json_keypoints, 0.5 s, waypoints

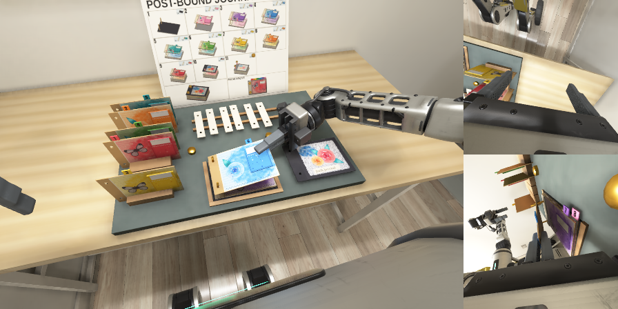R 376 -163 860, -29 93 -22, -1 -24 -97, 4. L 280 270 1000, 0 0 -100, 0 100 0, 110. Base. Head -15 54. Camera 110 -19 1251, 56 -15 -81, -26 -96 0
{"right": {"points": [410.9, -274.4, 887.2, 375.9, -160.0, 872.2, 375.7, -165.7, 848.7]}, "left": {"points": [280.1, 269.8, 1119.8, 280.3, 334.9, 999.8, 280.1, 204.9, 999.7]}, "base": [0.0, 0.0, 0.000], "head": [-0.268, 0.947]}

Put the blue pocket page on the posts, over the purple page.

{"right": {"points": [408.4, -274.3, 879.6, 374.3, -154.7, 880.9, 373.5, -172.1, 817.9]}, "left": {"points": [280.1, 269.7, 1119.8, 280.4, 334.8, 999.8, 280.1, 204.8, 999.7]}, "base": [0.0, 0.1, 0.000], "head": [-0.265, 0.947]}
